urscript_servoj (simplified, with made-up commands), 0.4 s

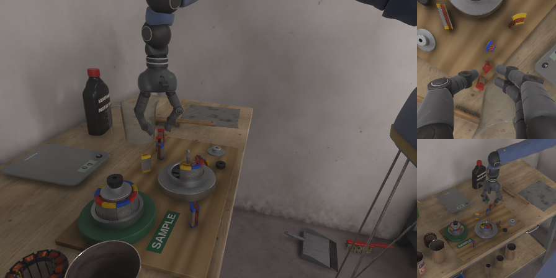R joints 109 21 -121 94 -64 16 126, 813 -73 96, -1 1 -100, 81 59 0, 33, tips 0 -28 177, 15 27 179, -15 27 178. Torso joints 761. Camera 494 572 399, 21 -88 -43, -96 -27 7
servoj([1.8986, 0.3615, -2.1149, 1.6412, -1.1242, 0.2813, 2.1958])
rq_move(200)
set_thumb([0.000, -0.028, 0.177])
set_index([0.015, 0.027, 0.179])
set_middle([-0.015, 0.027, 0.178])
set_torso([0.761])

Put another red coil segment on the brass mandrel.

servoj([1.8612, 0.3563, -2.1182, 1.6245, -1.1112, 0.2555, 2.1963])
set_thumb([0.000, -0.029, 0.177])
